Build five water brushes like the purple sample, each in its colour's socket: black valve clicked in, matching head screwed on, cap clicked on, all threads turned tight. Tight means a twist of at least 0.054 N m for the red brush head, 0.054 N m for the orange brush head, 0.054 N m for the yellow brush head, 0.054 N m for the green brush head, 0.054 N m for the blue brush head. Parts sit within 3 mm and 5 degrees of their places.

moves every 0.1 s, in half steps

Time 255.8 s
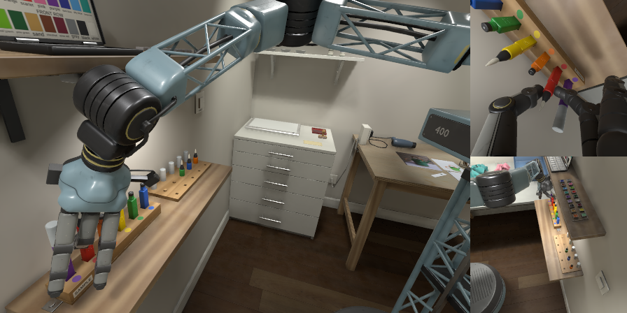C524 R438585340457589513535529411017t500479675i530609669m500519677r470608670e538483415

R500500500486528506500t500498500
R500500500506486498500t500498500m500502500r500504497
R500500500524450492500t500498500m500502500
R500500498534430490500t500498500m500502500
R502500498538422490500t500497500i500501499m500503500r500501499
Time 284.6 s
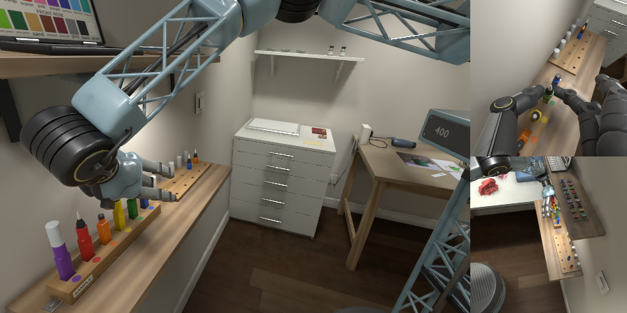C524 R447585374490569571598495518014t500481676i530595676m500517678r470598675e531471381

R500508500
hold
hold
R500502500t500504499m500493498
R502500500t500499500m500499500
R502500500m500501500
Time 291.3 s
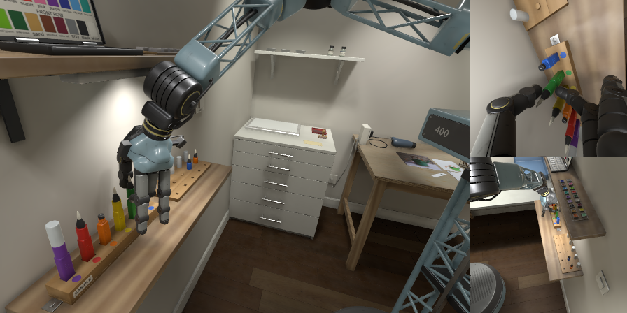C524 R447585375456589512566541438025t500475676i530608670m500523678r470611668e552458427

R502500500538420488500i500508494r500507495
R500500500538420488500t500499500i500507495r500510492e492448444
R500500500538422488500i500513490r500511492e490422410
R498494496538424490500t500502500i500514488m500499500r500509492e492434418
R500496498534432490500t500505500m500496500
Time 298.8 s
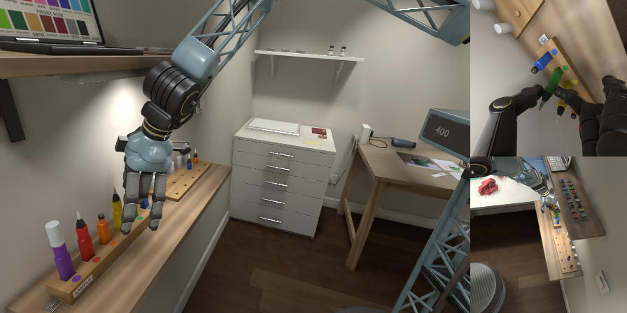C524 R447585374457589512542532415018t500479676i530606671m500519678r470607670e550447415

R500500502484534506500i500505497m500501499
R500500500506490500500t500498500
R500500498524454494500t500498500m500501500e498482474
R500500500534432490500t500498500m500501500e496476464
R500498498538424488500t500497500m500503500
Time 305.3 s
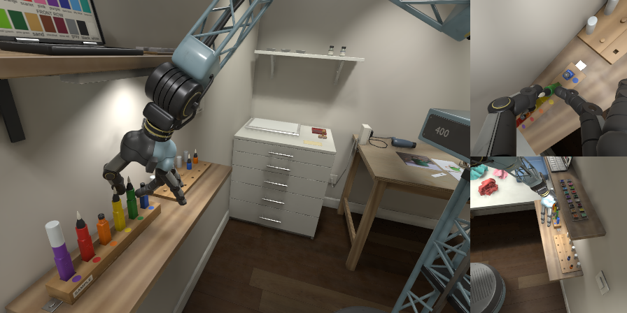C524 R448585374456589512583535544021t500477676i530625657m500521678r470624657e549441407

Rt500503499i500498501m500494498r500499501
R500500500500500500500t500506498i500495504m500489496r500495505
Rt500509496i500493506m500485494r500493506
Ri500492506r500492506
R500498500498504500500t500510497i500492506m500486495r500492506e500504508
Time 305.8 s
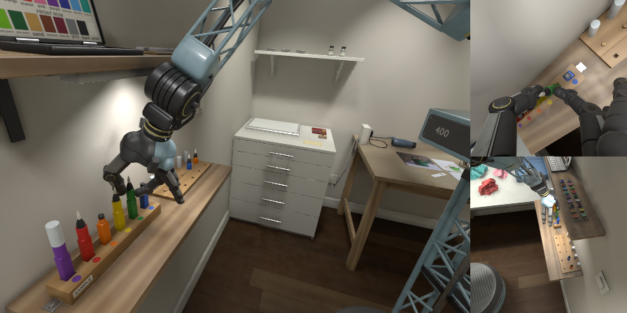C524 R448585374456589512582534546017t500479675i530618662m500519677r470618663e549441407

R498500500490522504500t500509497i500492506r500492506
R498500500478542506500i500492505r500492505
R498502498470560508500i500492505r500492505
R498500500464572510500i500492505r500492505
R498500498462576512500i500492505r500492505
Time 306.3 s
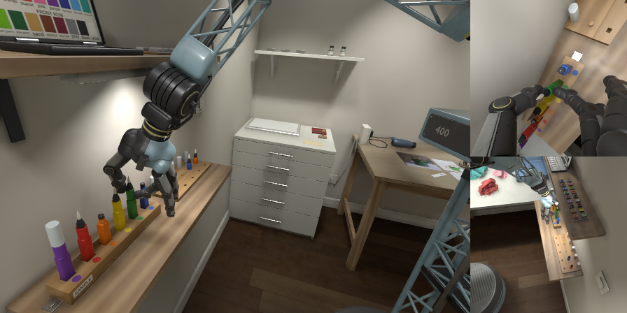C524 R448585374457589512590542512018t500478676i530607670m500519677r470607670e549443409

R498500500462576512500i500492505r500492505
R498500500462576512500i500493504r500493503
R498500500462578512500
R500502500464578512500
R500502502464576512500r500497501
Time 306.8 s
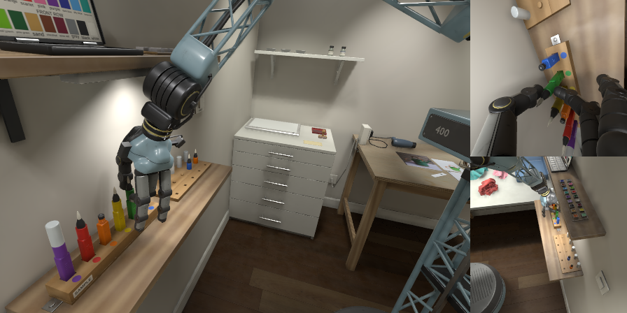C524 R447585374457589512564540435018t500478676i530598676m500519677r470597675e549443409

R500502502464572510500t500506498m500492497r500499501e502508512
R498500502468564510500t500501500m500499500r500501500
R498500500480542506500t500499500i500501500m500501500
R500500498500500500500t500498500
R500500500520460494500t500498500m500501500
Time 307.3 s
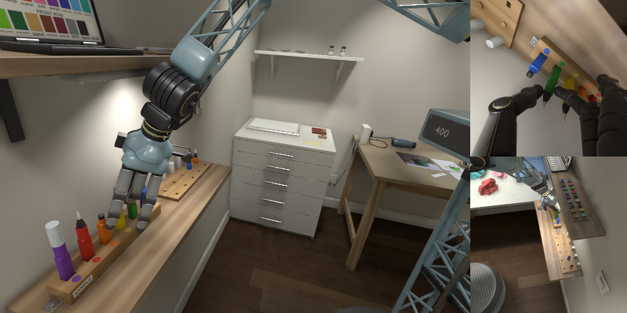C524 R447585374457589512530527408020t500478676i530599675m500520678r470597675e549444411

R500500502532434492500t500498500i500499500m500501500
R500500500538424490500t500497500m500503500
R502500498538420490500t500497500m500503500
R500500500538420488500t500498500
R500500502540422488500i500513493r500512493
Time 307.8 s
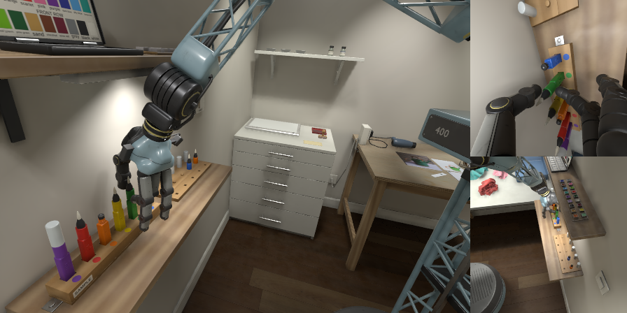C524 R447585374456589512578544456026t500474676i530597676m500524678r470597675e549443409

R500500500540422490500i500517490r500517490
R500500498538422490500i500520486r500522486
R502500500536424490500t500501500i500518486r500519486
R502500502534432490500t500505500i500512490m500496500e500502502
R500500500528444492500
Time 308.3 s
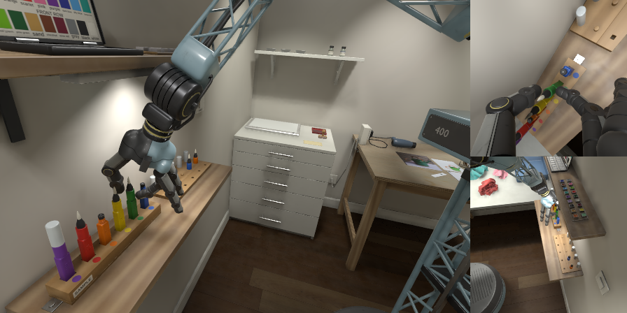C524 R447585374456589512588539528026t500475676i530622659m500523678r470623659e549442408

R500500500510480496500t500505500m500496500
R500500500490520502500t500501500m500500501
R500500500474554508500t500503498i500499501m500495498r500498501
R500500500466570510500t500506497i500494505m500489496r500493506
R500500500462576512500t500509497i500493506m500484494r500493506
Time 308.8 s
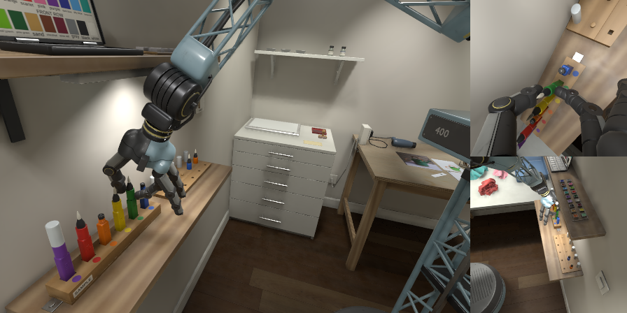C524 R447586374456589512590543508020t500478675i530623658m500521678r470622659e549443408

R500498500462576512500i500492506m500486495r500492506
R500498500462576512500t500509497i500492506r500492506
R498500498462576510500i500492506r500492506
R498500500462578510500i500492505r500492505
R498500500462578512500i500492505r500492505e500506508
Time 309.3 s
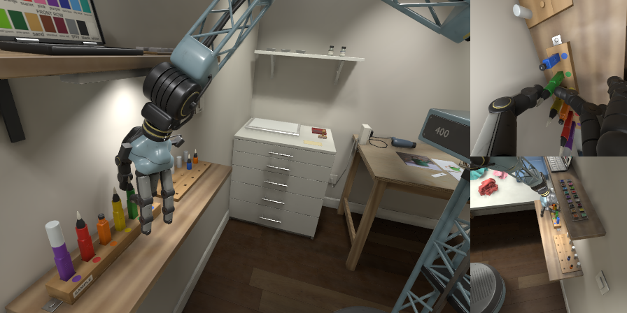C524 R447585374457589512566541437018t500479675i530611667m500520677r470611668e549443409

R500500500464574512500t500506498i500496503m500491497r500496503
R500500500468566510500t500501499i500502499m500497499r500503499
R500500502476548506500t500499500i500505497m500501500r500505497
R500500500496508502500t500498500
R500500502516468496500m500502500
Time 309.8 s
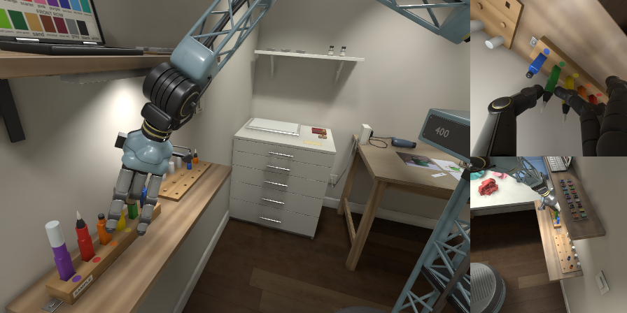C524 R447586374456589512528526408020t500478675i530611668m500521677r470611668e549444411

R500498500530438492500t500498500m500502500
R500498500536426490500t500497500m500503500
R502500500540420488500t500498500
R502500498540420488500t500498500i500505497r500505497
R500500498540420488500t500498500i500509494r500509494
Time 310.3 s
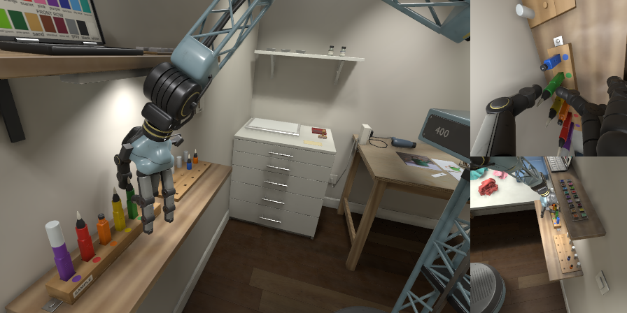C524 R447585374456589512577544453026t500475675i530613666m500524677r470613666e549443409

R500500500538422490500i500509493r500509493
R500500500538422490500i500506494m500500501r500506494
R500500500538424490500i500506495m500501501r500506495
R500500500534430490500t500503500m500498500
R502500500530440490500t500504500m500495500
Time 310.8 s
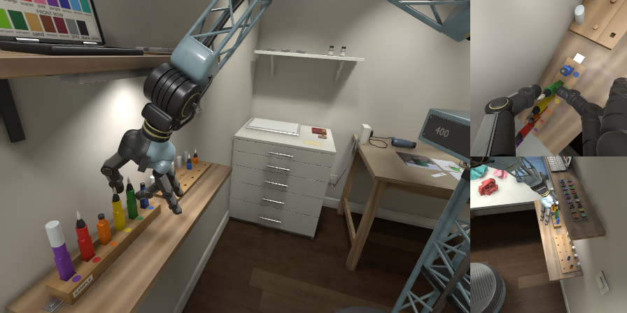C524 R447585374456589512588540526027t500474675i530621660m500524678r470621660e549442407

R502500502514472496500
R500500500494512502500t500504500m500495500
R500500500476548508500t500499501m500499500e500506510
R500500500466568510500t500503499i500500499m500494498r500500499
R500500500462576510500t500506498i500497503m500489496r500497503
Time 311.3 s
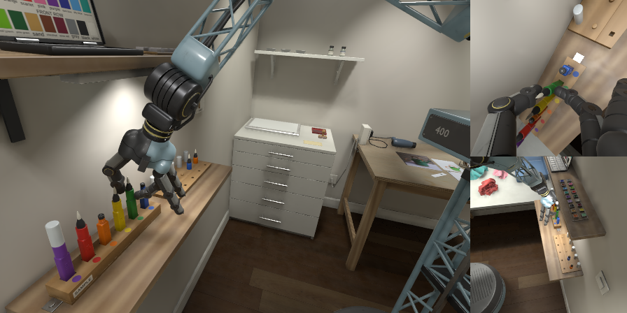C524 R448585374456589512590543511021t500476676i530623659m500521678r470623659e549442408

R498500500462576510500t500510496i500493506m500485494r500493506
R498500500462576510500i500492506m500486495r500492506
R500500500462576512500i500491507m500486495r500491507
R500500500464576512500i500493505r500493505
R500500500464576512500i500493505r500493505
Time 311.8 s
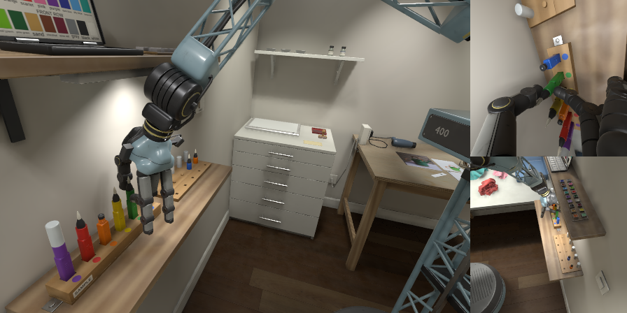C524 R447585374456589512568542440018t500478675i530612668m500519677r470612668e549443410

R498500500462576510500t500507498i500497502m500489497r500497502
R500500502466568510500t500503499i500501499m500496499r500501499
R500500502474556508500t500499500i500504497m500501500r500504497
R500500500492516502500
R500500498512474496500t500498500m500501499
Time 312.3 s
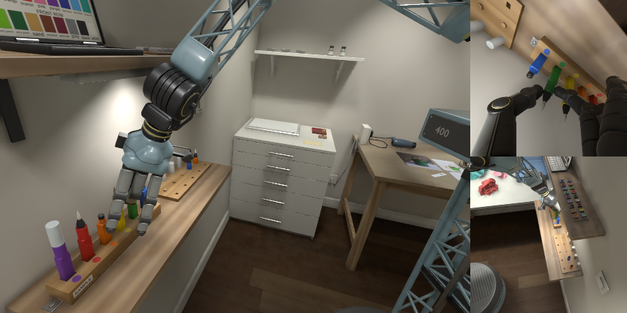C524 R447586374456589512528526408020t500477675i530612668m500520678r470611668e549444410

R500500500528442492500t500498500m500501500
R500500500536428490500t500497500m500502500
R500500500538422490500m500503500
R500500500538420490500m500502500
R500500500540420488500i500505497m500502500r500505497
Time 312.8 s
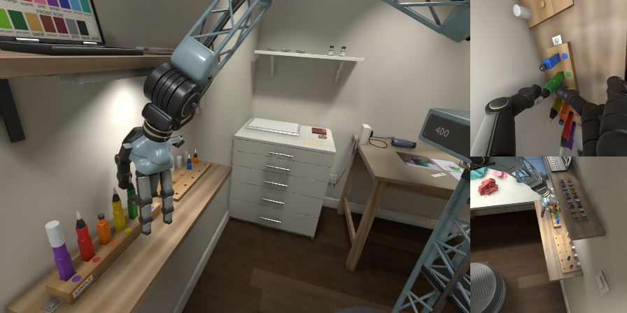C524 R447586374456589512575544450025t500474675i530612667m500523677r470612667e549443409

R500500498540422488500i500508494r500508494
R500500498538422490500i500508493r500508493
R502500502538424490500t500499501i500506495r500506495e502500502
R502498502536428490500t500502501i500506494m500498501r500506494
R500500500530436490500t500504501m500496501
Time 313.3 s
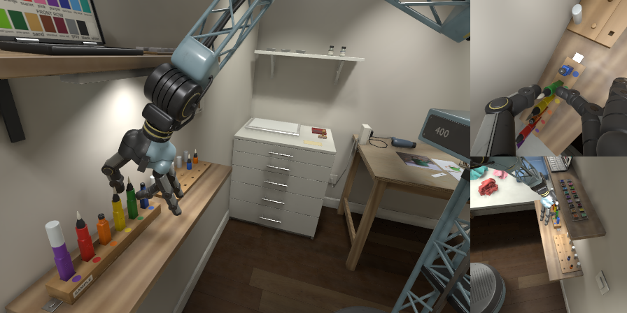C524 R448586374456589513588540523027t500474676i530620661m500524678r470620661e549442408

R500500498522454494500t500505500
R502500500512476496500t500505500m500495500
Rt500503499i500504496m500495498r500504496
R500500500500500500500t500506498i500502498m500489496r500502498
Rt500509496i500498502m500484493r500498502
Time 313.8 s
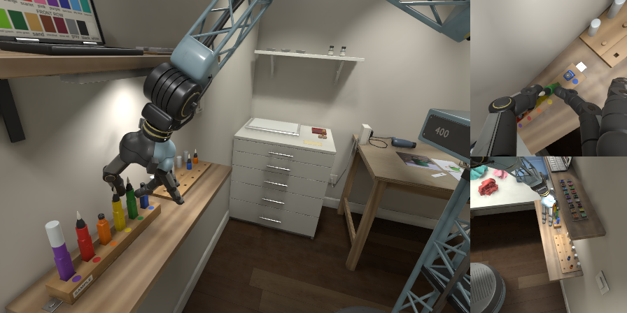C524 R448586374456589512582534546019t500478676i530619662m500520678r470618662e549442408

Ri500495504m500485494r500495504
R500500500498502500500t500510497i500494505m500485495r500494505
R498500502490520504500t500509497i500494505r500494505
R498502502480540506500i500495504r500495504
R498502500472558508500i500496503r500496503
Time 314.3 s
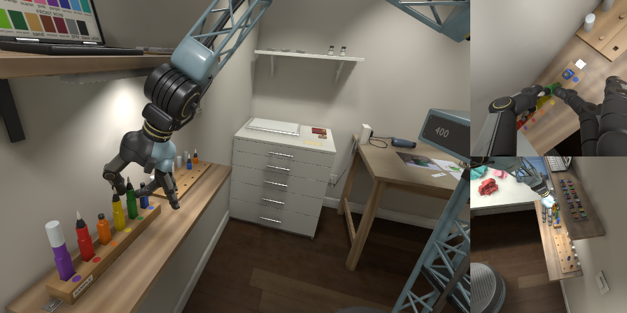C524 R447586375456589512585537537018t500479676i530611668m500519678r470611668e549442408

R498500500466570510500
R498500500462576512500
R498502500462578512500
R498502500462580512500e500508510
R496502500462580512500
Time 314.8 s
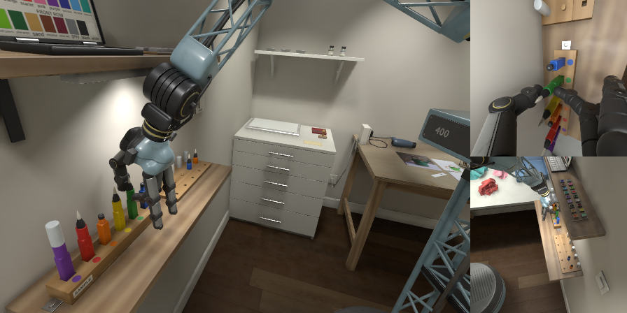C524 R448586374457589513581544461018t500478676i530608670m500519678r470608670e549443409

R498502502460580514500
R498502502460580514500
R498502500464574512500t500506498m500492498
R498502500468564510500t500501500m500499500
R498502502480538506500t500499500m500501500
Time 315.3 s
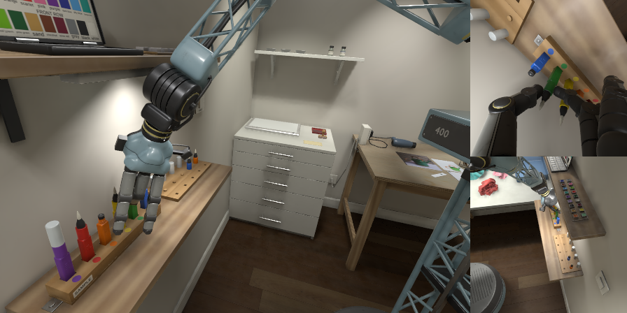C524 R447586374456589512537530412017t500478676i530608670m500518678r470608670e549444411

R500500502496500502500m500502500
R500500502512466498500t500498500
R500498502520444496500t500498500m500502500
R500498502524434496500t500496500m500504500
R500498502524430496500
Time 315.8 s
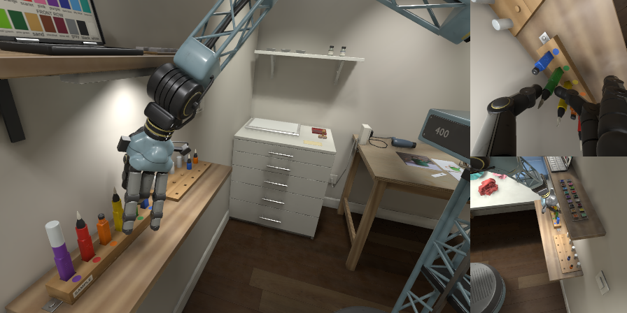C524 R447586375455589508555535424024t500475676i530608670m500522678r470608670e551444413

R502498500524430496500m500502500
R502498500524430498500t500499500i500506496r500506496
R502498502524432500500i500511492r500511492
R500500502524432500500i500511492r500511492
R500500500524436500500t500504500i500512490m500497500r500512490
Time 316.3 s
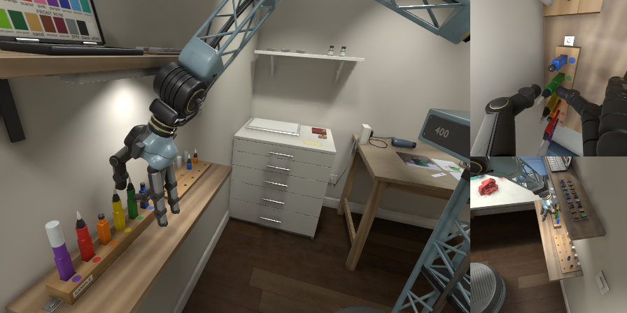C524 R447585375454589499587544478028t500473676i530616664m500524678r470616664e553444417

R500500502520444500500t500506500m500495500
R500498502514460502500i500506495r500506495
R500498502506480502500t500505500m500495500
R500500498502494500500t500503498i500500499m500495498
Rt500506497i500496503m500489496r500496503
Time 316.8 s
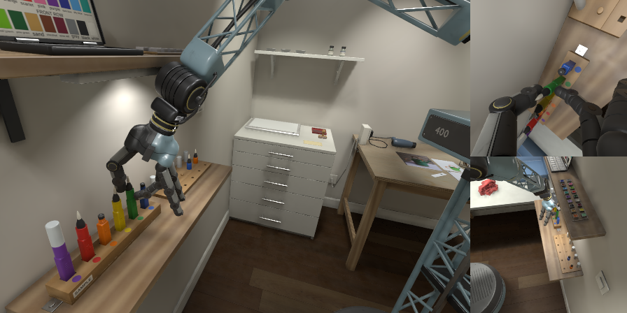C524 R447585375455589495588546509021t500477677i530624657m500521679r470624657e554445420

R500500500500500500500t500509496i500493506m500485494r500492506
Ri500492506r500490508
Rt500508498i500494505m500487496r500493505
Rt500505499i500495504m500492498r500496503
Rm500491497
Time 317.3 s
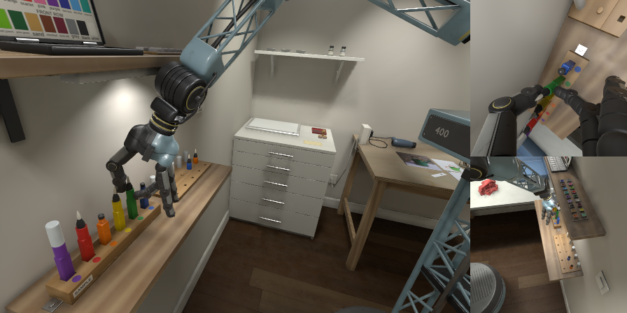C524 R447585375455589495589545509019t500478676i530611669m500520678r470608670e554445420

R498500500500504500500t500509497m500485495r500502498
R498500500500508500500t500511496m500482493r500501499
R498500498500516500500t500512496e494494484
R500500498500524500500t500514495i500500499m500479492
R500500496500532502500m500477491r500503498
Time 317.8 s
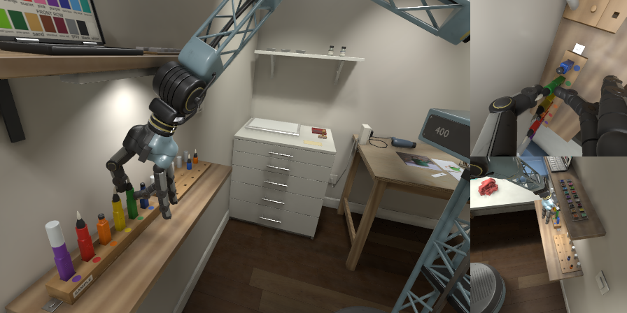C524 R447585375455589500589545500018t500479676i530607671m500520678r470604672e552444417

R498500496500536502500t500515494m500476490
R498500496502536500500t500516494i500503498m500474489
R498500498502534500500t500518492m500471487
R498500498500524500500t500520491m500469485
hold
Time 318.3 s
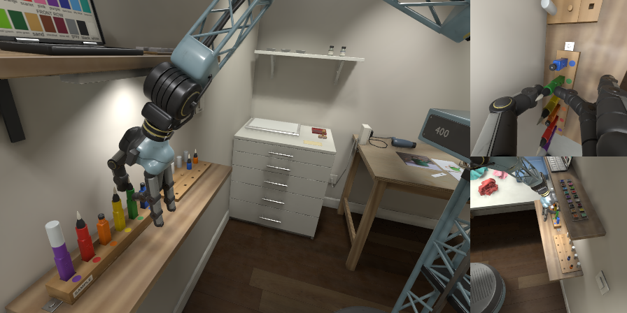C524 R447585374457589512586545475017t500480675i530604673m500520678r470604673e549443409

Rt500519492
hold
hold
R498500500502510502500
R498500500502520502500
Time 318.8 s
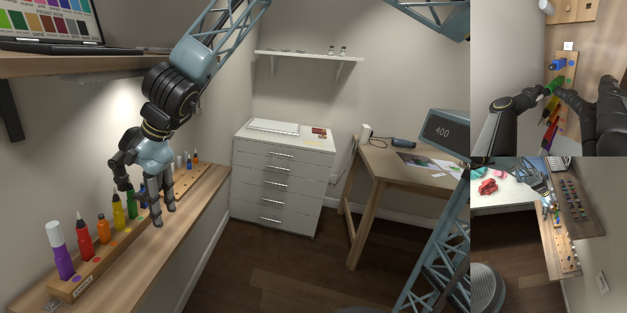C524 R447585374457589514585545472017t500480675i530604673m500520678r470604673e549443408

R498500498500528502500
R496500498500532502500
R496500498500532500500
R496500498502530500500
R498500500502520502500
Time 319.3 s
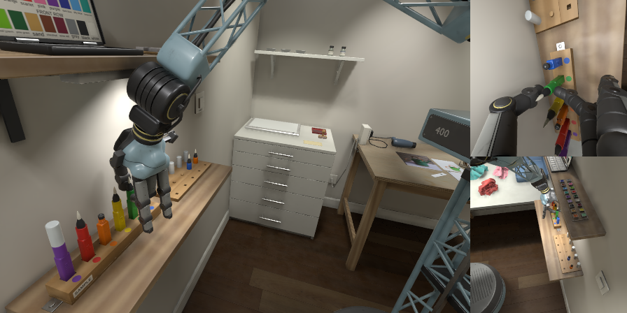C524 R447585374462589524576545452017t500480675i530604673m500520678r470605673e546444402

hold
R498500504500502502500
hold
hold
R500500500500500500500
